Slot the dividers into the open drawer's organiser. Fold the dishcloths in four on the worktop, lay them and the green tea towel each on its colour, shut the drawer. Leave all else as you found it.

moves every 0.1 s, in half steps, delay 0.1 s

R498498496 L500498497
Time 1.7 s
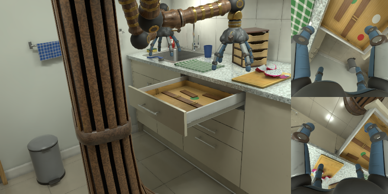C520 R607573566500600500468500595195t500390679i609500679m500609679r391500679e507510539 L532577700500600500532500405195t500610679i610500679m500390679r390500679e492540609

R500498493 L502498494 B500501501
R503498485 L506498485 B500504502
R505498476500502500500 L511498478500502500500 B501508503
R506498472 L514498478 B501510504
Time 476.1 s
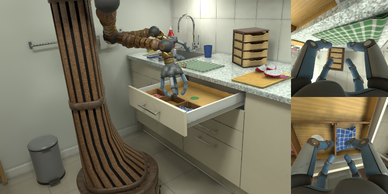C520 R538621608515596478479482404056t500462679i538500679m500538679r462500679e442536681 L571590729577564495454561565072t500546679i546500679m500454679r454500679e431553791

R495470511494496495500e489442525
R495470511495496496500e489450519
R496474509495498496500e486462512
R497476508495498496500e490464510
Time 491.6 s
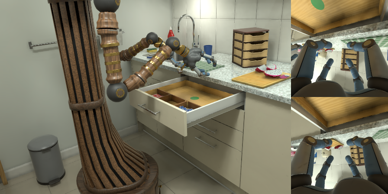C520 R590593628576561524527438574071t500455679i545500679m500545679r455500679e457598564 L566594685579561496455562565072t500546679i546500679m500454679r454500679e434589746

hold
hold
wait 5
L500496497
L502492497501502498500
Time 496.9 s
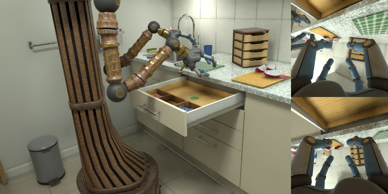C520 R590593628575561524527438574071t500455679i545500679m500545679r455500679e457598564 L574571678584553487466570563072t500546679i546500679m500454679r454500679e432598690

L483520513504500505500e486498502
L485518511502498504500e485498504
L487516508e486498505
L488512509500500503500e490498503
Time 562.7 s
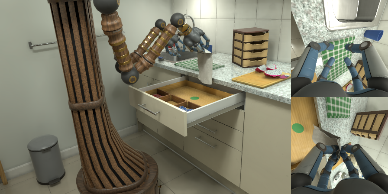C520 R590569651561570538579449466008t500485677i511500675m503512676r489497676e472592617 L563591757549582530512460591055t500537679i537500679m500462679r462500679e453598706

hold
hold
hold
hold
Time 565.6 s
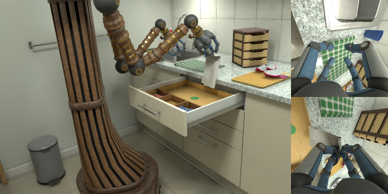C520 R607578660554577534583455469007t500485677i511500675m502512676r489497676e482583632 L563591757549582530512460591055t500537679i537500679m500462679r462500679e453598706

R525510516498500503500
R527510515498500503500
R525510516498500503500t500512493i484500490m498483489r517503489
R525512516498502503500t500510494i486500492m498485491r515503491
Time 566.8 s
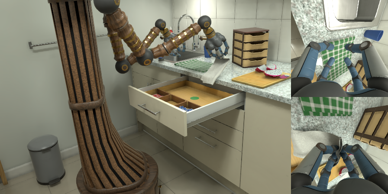C520 R624586671548583530587460471007t500485677i511500675m503512676r489497676e496572643 L563591757549582530512460591055t500537679i537500679m500462679r462500679e453598706

R501500498
R500498497i486500491
hold
hold
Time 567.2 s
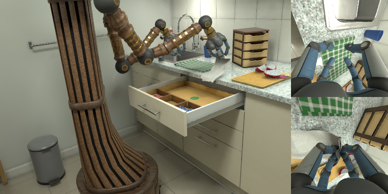C520 R625587672548583529587460471008t500485677i511500675m502512676r489498676e497571644 L563591757549582530512460591055t500537679i537500679m500462679r462500679e453598706

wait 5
R497502498
R497506498
R497514498
R497520498
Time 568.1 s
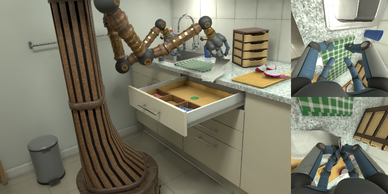C520 R625589672548583529587460471008t500485677i511500675m502512676r489498676e496572643 L563591757549582530512460591055t500537679i537500679m500462679r462500679e453598706

R497526498
R495526496
R491520496503500500500
R486512492502500497500
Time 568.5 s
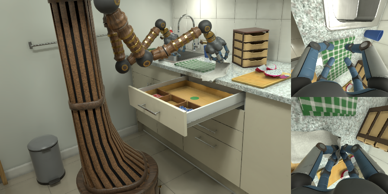C520 R625594672548583530587460471008t500485677i511500675m502512676r489498676e495573641 L563591757549582530512460591055t500537679i537500679m500462679r462500679e453598706

R479506487505500494500
R471504482506500492500
R465504477506500492500t500512493i484500490m498482489r517502489
R463502476506500492500t500511494i486500492m498484491r515502491
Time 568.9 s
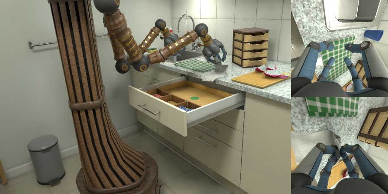C520 R620595669552579532585457469008t500485677i511500675m502512676r489497676e489579636 L563591757549582530512460591055t500537679i537500679m500462679r462500679e453598706

R465504477506500492500t500512493i484500490m498482489r517503489
R467506478506500492500
R470510480506500492500i485500491m498483490r516503490e464528458
R471514479506500492500i484500490m498482489r517503489
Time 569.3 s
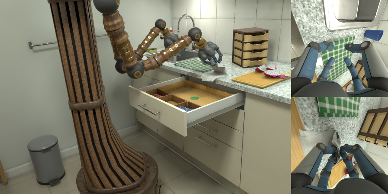C520 R612597664557574536582453467007t500485677i511500676m502512676r489497676e478588624 L563591757549582530512460591055t500537679i537500679m500462679r462500679e453598706

R471516482504500491500t500511494i486500492m498484491r515503491
R471518482504500491500t500512493i484500490m498482489r517503489
R471518482507498490500t500511493i486500491m498484490r515503490
R474520481507498490500
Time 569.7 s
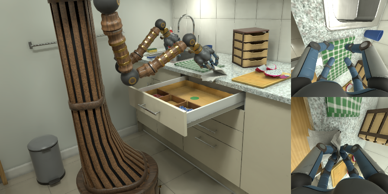C520 R607600661562569538579449466007t500485677i511500676m502512676r489497676e472593613 L563591757549582530512460591055t500537679i537500679m500462679r462500679e453598706

R476522482507500490500t500514492i481500488m498480487r519503487
R477524483507500490500t500513492i483500489m498481488r518503488
R477522483506500492500t500514492i482500488m498480487r519503487
R478520486506498492500t500513492i483500489m498481488r518503488
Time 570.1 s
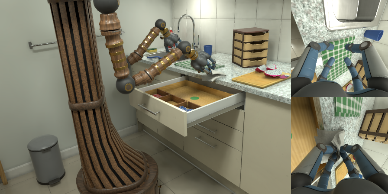C520 R601606658567562541574445463007t500485677i510500676m502512676r489497676e466598588 L563591757549582530512460591055t500537679i537500679m500462679r462500679e453598706

R483518490506498492500t500511494i486500492m498484491r515503491
R487516491505500494500t500512493i484500490m498482489r517503489
R490512493t500511493i486500491m498484490r515503490
R494506495501498498500
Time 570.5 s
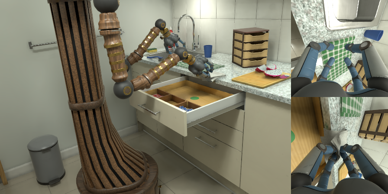C520 R599609656569558543572442461007t500485677i511500676m502512676r489497676e465598576 L563591757549582530512460591055t500537679i537500679m500462679r462500679e453598706

R496502499
hold
hold
hold
R495498496500502500500t500508496i490500495m498488494r511503494
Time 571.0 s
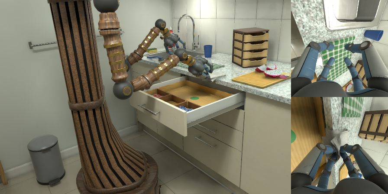C520 R599610656569557544572442462007t500485677i511500676m502512676r489497676e464598573 L563591757549582530512460591055t500537679i537500679m500462679r462500679e453598706

R494498495t500507497i492500496m498490495r509503495
R492498494t500504498i496500498m498495497r505503497
R494496495t500499500i503500501m498502500r498503500
R495494496t500492501i513500503m498512502r488502502
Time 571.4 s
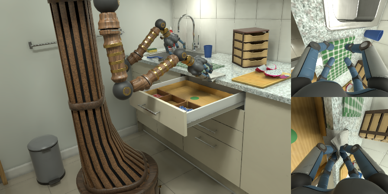C520 R598609655570558543572442461009t500484678i511500676m502513677r488498677e464598571 L563591757549582530512460591055t500537679i537500679m500462679r462500679e453598706

Rt500496501i509500503m498507502r492502502
R498494499t500493501i511500502m499510502r489501502
R498492499t500497501i504500501m500504501r496500501
Rt500493500i508500500m500508500r492500500
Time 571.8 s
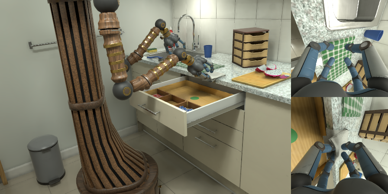C520 R597609655570558543572442461026t500477679i523500679m500523679r477500679e464598571 L563591757549582530512460591055t500537679i537500679m500462679r462500679e453598706

R498494499t500498500i502500500m500502500r498500500
R498494499t500494500i507500500m500506500r494500500
R498494499t500498500i503500500m500502500r498500500
R498494499t500493500i507500500m500507500r493500500
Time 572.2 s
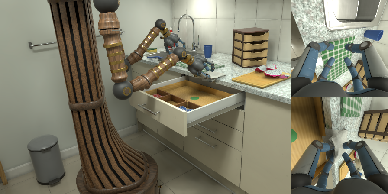C520 R597608655570558543572442461037t500471679i528500679m500528679r472500679e464598571 L563591757549582530512460591055t500537679i537500679m500462679r462500679e453598706

R498494499t500492500i508500500m500509500r491500500
hold
hold
hold
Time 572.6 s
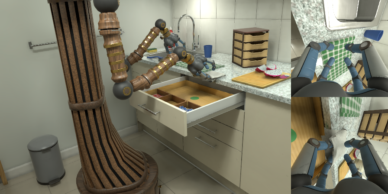C520 R597607655570558543572442461055t500463679i537500679m500537679r463500679e464598572 L563591757549582530512460591055t500537679i537500679m500462679r462500679e453598706

hold
R492498497501500498500i501500500
R488498493t500499500i502500500m500501500r499500500
R481500489502500497500e500494456
R475500487504500495500t500498500i502500500m500502500r498500500e498492442
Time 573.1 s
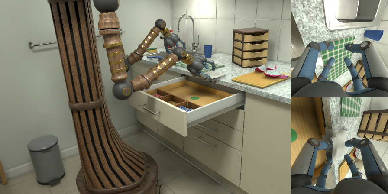C520 R596607654570557543571442461056t500462679i538500679m500538679r462500679e464598566 L563591757549582530512460591055t500537679i537500679m500462679r462500679e453598706

R471500482504500495500t500498500i502500500m500502500r498500500e496490438
R471502482504500495500t500498500m500502500r498500500
R475504484503498492500t500498500i502500500m500503500r497500500
R478506486504498491500t500498500i502500500
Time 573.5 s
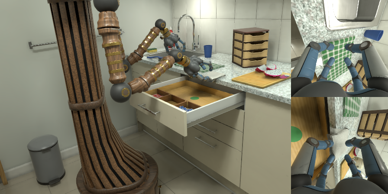C520 R591607651572554544569440459060t500460679i540500679m500540679r460500679e463596556 L563591757549582530512460591055t500537679i537500679m500462679r462500679e453598706

R478508489507500490500t500497500i503500500m500503500r497500500
R478510489508500489500
R479510487508500489500t500496500i504500500m500504500r496500500
R481512489507500488500t500498500i502500500m500502500r498500500
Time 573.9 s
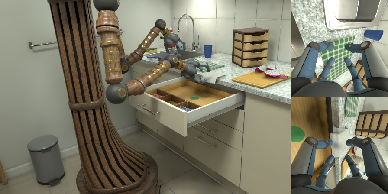C520 R587609649576546546565437457066t500457679i543500679m500543679r457500679e458593545 L563591757549582530512460591055t500537679i537500679m500462679r462500679e453598706

R483514490507500488500t500495500i505500500m500505500r495500500
R484516491508500489500t500498500i502500500m500502500r498500500
R486516492508498489500t500495500i506500500m500506500r494500500
R486518495507498488500t500498500i502500500m500502500r498500500
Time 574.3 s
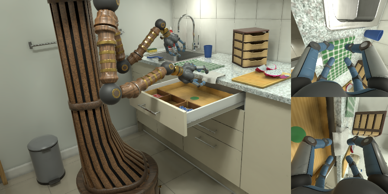C520 R583612647580536548559434453075t500453679i547500679m500547679r453500679e452591541 L563591757549582530512460591055t500537679i537500679m500462679r462500679e453598706

R490516497505500489500t500494500i506500500m500506500r494500500
R494514498506500492500t500498500i502500500m500502500r498500500
R496510499505500494500t500495500i506500500m500505500r495500500
R497506500r496500500
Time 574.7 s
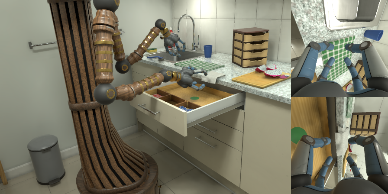C520 R581615646582528551554432450085t500448679i552500679m500552679r448500679e446591541 L563591757549582530512460591055t500537679i537500679m500462679r462500679e453598706

R497502500501500498500
hold
hold
hold
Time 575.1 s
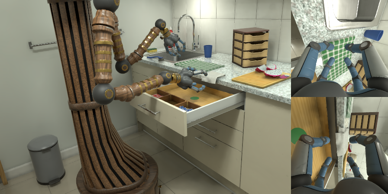C520 R581616646582525551552432449091t500444679i556500679m500555679r444500679e444591543 L563591757549582530512460591055t500537679i537500679m500462679r462500679e453598706

hold
hold
R499498502
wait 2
R498500499
hold
Rt500498500i502500500m500502500r498500500
R500500500t500497500m500503500
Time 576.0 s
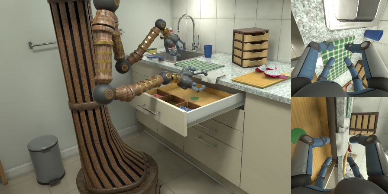C520 R581616646582525551553432449092t500444679i556500679m500555679r444500679e444592543 L563591757549582530512460591055t500537679i537500679m500462679r462500679e453598706

R502504501501500498500t500498500
R506510502502500497500t500497500i503500500m500504500r496500500
R510516503504500495500t500498500i502500500m500502500r498500500
R516518505503500492500t500495500i505500500m500505500r495500500
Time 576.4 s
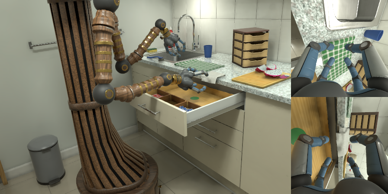C520 R583618646583524551551431448099t500441679i559500679m500559679r441500679e444592544 L563591757549582530512460591055t500537679i537500679m500462679r462500679e453598706

R518516506504500491500t500498500i502500500m500502500r498500500
R518510509t500496500i505500500m500505500r495500500
R517504510502500497500
R516502512
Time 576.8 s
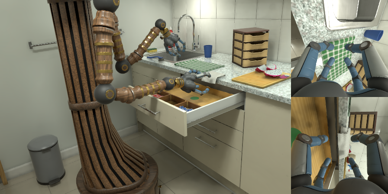C520 R587621648584518552548430447107t500437679i563500679m500563679r437500679e444594550 L563591757549582530512460591055t500537679i537500679m500462679r462500679e453598706

R519502511r499500500
R519498514
R518498513
R521498513
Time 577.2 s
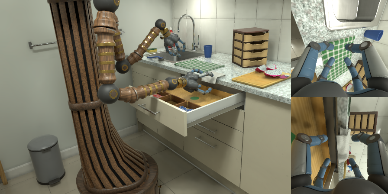C520 R592621651584518552548430446110t500435679i565500679m500565679r435500679e449596554 L563591757549582530512460591055t500537679i537500679m500462679r462500679e453598706

R521498515
R521500515
R522500514
R521498513e527502510
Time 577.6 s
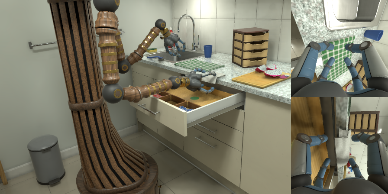C520 R598621655584517552548430446110t500435679i565500679m500565679r435500679e454597558 L563591757549582530512460591055t500537679i537500679m500462679r462500679e453598706

R517498510
R511498508
R506498505
hold
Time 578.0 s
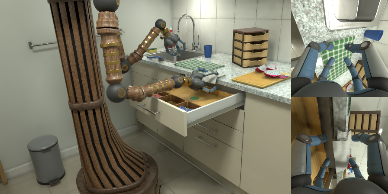C520 R601621657584518552548430446110t500435679i565500679m500565679r435500679e458597559 L563591757549582530512460591055t500537679i537500679m500462679r462500679e453598706

hold
hold
R497496498t500502499i497500499m500497499r503500499
R497494498t500507498i490500498m500490498r510500498
R497494500t500501500i499500500m500499500r501500500
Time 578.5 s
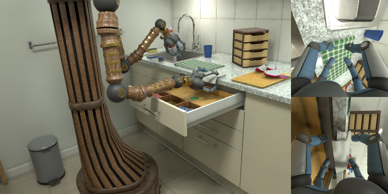C520 R601621657584518552548430446107t500437679i563500679m500563679r437500678e458597560 L563591757549582530512460591055t500537679i537500679m500462679r462500679e453598706

R497492500501498498500t500509499i488500498m500488498r512500498
Rt500501501i499500501m500499501r501500501
R497494498t500503500i495500500m500495500r505500500
R497492498t500511498i485500497m500485497r515500497
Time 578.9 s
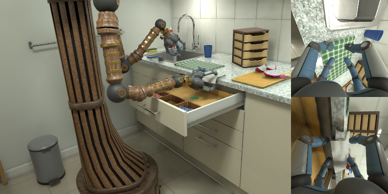C520 R601620657583517552548430447094t500443679i556500678m500556678r444500678e458597559 L563591757549582530512460591055t500537679i537500679m500462679r462500679e453598706

Rt500504501i498500501m500498501r502500501
R497494500t500505499i494500499m500494499r506500499
R497494500t500499501i504500502m500504502r496500502
R495496496
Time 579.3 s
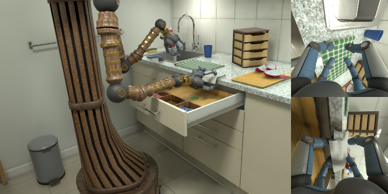C520 R601619657583517552548430447079t500450678i548500678m500548678r452500677e458597558 L563591757549582530512460591055t500537679i537500679m500462679r462500679e453598706

R494498495t500500501i501500501m500501501r499500501
R494498495t500502500i497500500m500497500r503500500
R492498497t500507498i488500497m500488497r511500497
R491498496t500503500i498500500m500498500r502500500
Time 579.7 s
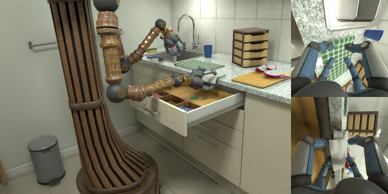C520 R600618656583517552548430447078t500450679i548500679m500548679r452500678e458596557 L563591757549582530512460591055t500537679i537500679m500462679r462500679e453598706

R491498496t500506499i491500498m500491498r509500498
R491496496t500512497i484500495m500484495r517500495
R492496494t500513496i482500494m500482494r518500494
R494494495t500510497i487500496m500487496r516501495
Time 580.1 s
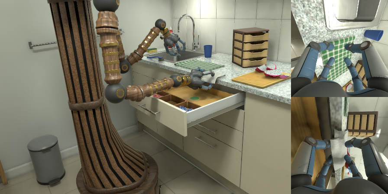C520 R598618655583517552548430447052t500462676i533500675m500533675r462498676e456596556 L563591757549582530512460591055t500537679i537500679m500462679r462500679e453598706

R492490497t500508498i491500497m500491497r516503494
R492490497t500507499i492500498m500492498r513502496
R492494497t500507499i492500498m500492498r509500498
R494494498i496500500m500496500r504500500
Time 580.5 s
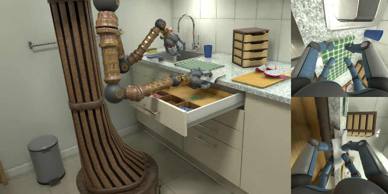C520 R597617654583517553548430447029t500473673i521500671m500521671r479500671e455596555 L563591757549582530512460591055t500537679i537500679m500462679r462500679e453598706

R497494498t500501501i500500502m500500502r500500502
R497492498t500498503i505500504m500505504r496500504
R497492498t500497503i505500504m500505504r495500504
R497494498t500497502i505500503m500505503r495500503
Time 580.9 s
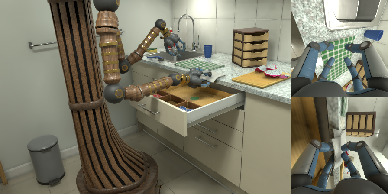C520 R597615654583517552548430447029t500473676i522500674m500522674r478500674e455596554 L563591757549582530512460591055t500537679i537500679m500462679r462500679e453598706

R497494498t500498502i504500503m500504503r496500503
Ri504500502m500504502r496500502
Rt500499501i503500502m500503502
Rr498500501
Rt500499501r498500501
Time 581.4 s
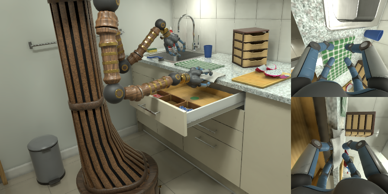C520 R596615654583517552548430447037t500471678i527500678m500527678r473500678e455595554 L563591757549582530512460591055t500537679i537500679m500462679r462500679e453598706

Rt500501500i499500500m500499500r501500500
R497498500500502500500t500507497i491500496m500491496r509500496
R497496500t500514493i480500490m500480490r520500490
Rt500521488i470500481m500470481r530500481
R497496500t500517490i476500484m500476484r524500484
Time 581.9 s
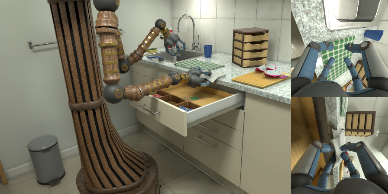C520 R596615654584517552547430446013t500481673i514500671m501514671r486500671e454596555 L563591757549582530512460591055t500537679i537500679m500462679r462500679e453598706

R498494499t500507497i489499494m498488494r512502494
Rt500501501i497499500m498497500r503503500
R498496499i497499500
R499496502t500503499i495499498m498495497r505503498
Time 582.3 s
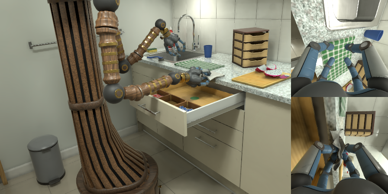C520 R596614654584517552547430446010t500483673i512501671m502513672r487498671e455596554 L563591757549582530512460591055t500537679i537500679m500462679r462500679e453598706

Rt500504498i494499497m498493496r506502497
R500496500m499493497r507502497
Rt500504498
R500496500i494499497
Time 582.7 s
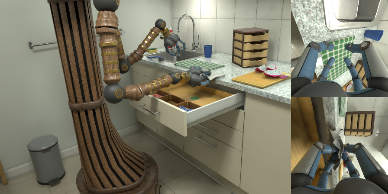C520 R597613654584517552547430446010t500483674i512501672m502513672r487498672e455596555 L563591757549582530512460591055t500537679i537500679m500462679r462500679e453598706

R502498501t500505498m498493496
R502498501i493499497m498492496r507502496
R499496502r508502496
R499496502
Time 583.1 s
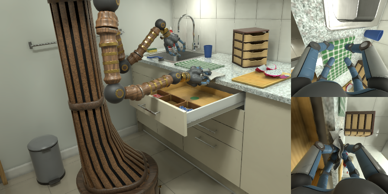C520 R597613655584517552547430446010t500483674i512501673m501513673r487498673e455596555 L563591757549582530512460591055t500537679i537500679m500462679r462500679e453598706

Rt500506497i492499496
Rm498491495
Rr509502496
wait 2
R498496499499500502500t500507497
hold
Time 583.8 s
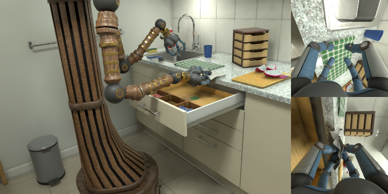C520 R597613655584517552548430446010t500483675i512501673m502513673r488498673e456596555 L563591757549582530512460591055t500537679i537500679m500462679r462500679e453598706

R500494500498500503500i491499495m498490495r509502495
R500492500496500505500r510502494
R500488503495500506500
R503486500494500508500t500507496i490499495m498489494
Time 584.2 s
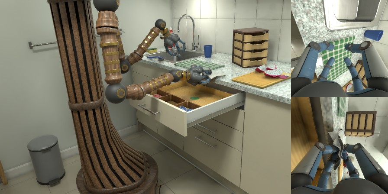C520 R598612655583520552549431447009t500484675i512501673m502513674r488498674e457595554 L563591757549582530512460591055t500537679i537500679m500462679r462500679e453598706

R503482500493500510500e527496490
R500480500493500512500e528496493
R500476503492500514500e528498503
R502472501489500515500
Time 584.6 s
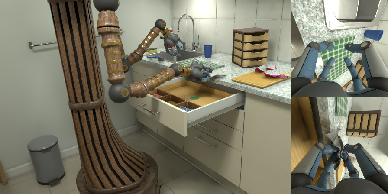C520 R599609655581531550556433451009t500484675i511501674m501512674r487497674e464595552 L563591757549582530512460591055t500537679i537500679m500462679r462500679e453598706

R502470501487500518500
R500468500487500521500
R497462500487500521500t500509495i488499493m499487492r513503493e506516576
R497460500487502521500t500512493i484499490m499483489r517503490e493520614
